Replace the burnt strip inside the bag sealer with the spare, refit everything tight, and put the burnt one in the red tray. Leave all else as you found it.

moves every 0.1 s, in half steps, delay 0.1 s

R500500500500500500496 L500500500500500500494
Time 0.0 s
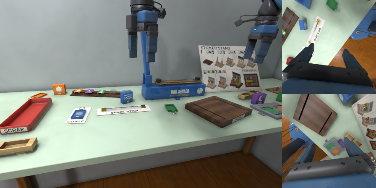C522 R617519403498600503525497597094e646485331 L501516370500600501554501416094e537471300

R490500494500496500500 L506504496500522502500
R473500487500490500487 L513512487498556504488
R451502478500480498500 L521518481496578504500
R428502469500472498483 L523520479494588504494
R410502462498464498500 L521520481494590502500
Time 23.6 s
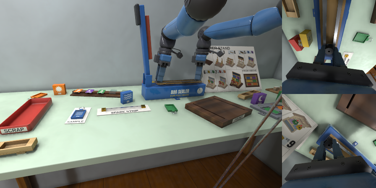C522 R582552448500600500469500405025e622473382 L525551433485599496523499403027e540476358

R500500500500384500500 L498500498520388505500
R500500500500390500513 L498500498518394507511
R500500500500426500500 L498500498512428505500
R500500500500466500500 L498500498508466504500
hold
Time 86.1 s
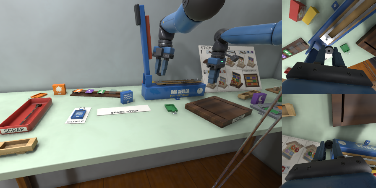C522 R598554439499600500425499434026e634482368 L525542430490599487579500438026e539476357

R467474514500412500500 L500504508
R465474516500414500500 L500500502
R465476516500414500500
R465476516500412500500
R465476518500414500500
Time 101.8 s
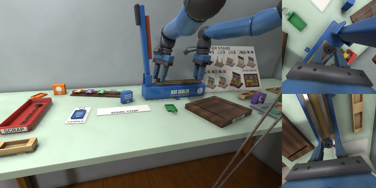C522 R582551448500600500486500599038e622473382 L525551434485599496431492572038e540476358

hold
R502500500
hold
hold
R500500500500452500500 L500500500508452502500
R500500498500402500500 L500500498514406503500
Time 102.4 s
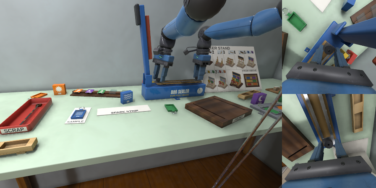C522 R582552448500600500486500599038e622473382 L525551434485599496431492572038e540476358

R500498498502384500500 L500500498516390505500
R500498500500384500500 L500500500518388505500
R500500500500384500500 L502498500518388505500
R500500500500384500500 L502498500516388503500
R500500500500382500500 L500500500516388503500
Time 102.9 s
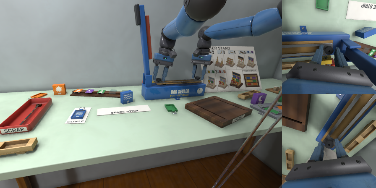C522 R582552448500600500404500529038e622474381 L525551433484599496406484470038e540476358

R500500500500382500500 L500500500518388505500
R500500498500384500500 L500500500518388505500
R500498498500384500500 L500500498516390503500
R500498500500384500500 L500498498516390503500
R500500500500384500500 L500498500518388505500
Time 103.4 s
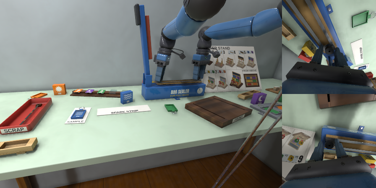C522 R582552448499600500432499427038e622474381 L525551433485599496481493402038e540476358

R500500500500384500500 L500500500518388505500
R500498500500384500500 L500500500516388505500
R500498500502384500500 L500500500516388505500
R500500500502390500480 L500498500516396503480
R500500498500426500500 L500500498512430501500
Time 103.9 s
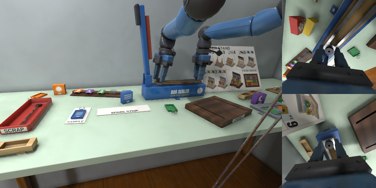C522 R582551448500600500524500403038e622473382 L525551434485599495570507429038e540475359

R500498498500466500500 L500500498506466502500
R500500500500488500500
R500500500500506500500 L500498500498506500500
R502500500500550500500 L500498500494548498500
R502500500500594500500 L500498500488590497500
